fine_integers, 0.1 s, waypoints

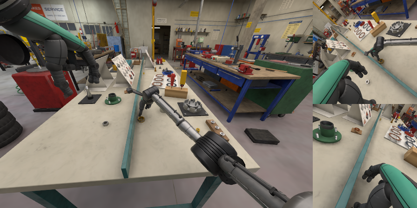R 703 -1 29, 3 29 -96, 99 -14 -1, 59, tips 16 10 124, 24 84 125, 6 84 125, -10 40 66, -21 39 60. L 415 131 334, 1 1 -100, -94 35 0, 63, tips 15 -8 124, 24 -86 125, 6 -86 125, -10 -40 66, -22 -39 60. Base. Camera 148 -14 431, 84 -13 -53, -14 -99 2
70337,-125,2921,-22094,-19144,-3156,5865,1621,1036,12365,2353,8374,12519,595,8428,12488,-1004,4035,6631,-2142,3904,5981,41545,13068,33363,-17870,25690,71,6278,1505,-805,12439,2359,-8576,12534,639,-8590,12532,-1007,-4038,6635,-2175,-3947,5992,0,0,0

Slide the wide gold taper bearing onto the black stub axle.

70345,-27,1280,-22283,-19251,-3155,5944,1508,961,12421,2351,8299,12518,592,8433,12484,-1011,4067,6620,-2111,3941,5969,41845,13140,33303,-17924,25681,91,6337,1520,-772,12439,2356,-8597,12534,660,-8619,12533,-1017,-4061,6567,-2154,-3948,6004,4,9,4
